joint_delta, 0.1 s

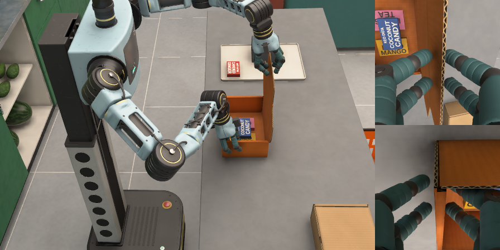R joints 54 41 -78 114 44 -83 -20, 453 -121 918, 31 0 -95, -1 100 0, 15, tips 19 -16 131, 19 15 131, -19 17 131, -19 -15 131. L joints 96 11 -81 69 80 -95 -122, 575 19 1151, 23 0 -97, 97 1 23, 11, tips 19 13 131, 19 -13 131, -19 -14 131, -19 16 131. Torso joints 785. Base. Camera 420 -1233 2070, -8 72 -68, 100 6 -5

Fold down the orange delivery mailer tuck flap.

R500501500500500501500493t500504500i500498500m500496500r500505500 L500499500499500500499491t500495500i500505500m500505500r500496500 B500500500
